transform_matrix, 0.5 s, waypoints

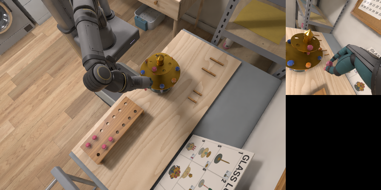R 502 -143 237, -12 24 -96, 80 60 5, 9, tips 13 24 104, 14 52 105, 6 38 53. Base. Camera 705 -328 804, -30 24 -92, 77 63 -8
matrix: -0.589 0.800 -0.116 0.502 0.766 0.598 0.236 -0.143 0.258 0.051 -0.965 0.237; gripper: 0.009; thumb: 0.013 0.024 0.104; index: 0.014 0.052 0.105; middle: 0.006 0.038 0.053
base: 0.000 0.000 0.000

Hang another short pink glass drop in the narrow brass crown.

matrix: -0.806 0.550 -0.216 0.510 0.530 0.835 0.148 -0.024 0.262 0.005 -0.965 0.260; gripper: 0.000; thumb: 0.015 0.034 0.101; index: 0.015 0.044 0.102
